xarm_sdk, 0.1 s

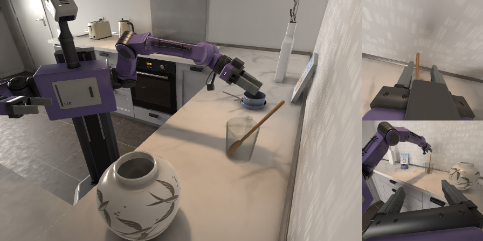R 396 -82 1130, 21 97 -7, 96 -20 21, 94. L 642 643 1200, 66 63 -42, 71 -69 8, 47. Camera 1238 206 1509, -81 24 -53, 29 96 -2
right.set_servo_cartesian([395.9, -82.1, 1129.5, 108.6, -77.3, 149.4])
right.set_gripper_position(850)
left.set_servo_cartesian([641.7, 643.4, 1200.0, 168.5, -64.9, 56.2])
left.set_gripper_position(422)

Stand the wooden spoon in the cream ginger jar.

right.set_servo_cartesian([396.4, -82.7, 1129.4, 108.6, -77.3, 149.4])
left.set_servo_cartesian([641.3, 648.3, 1209.1, 168.2, -64.6, 55.6])
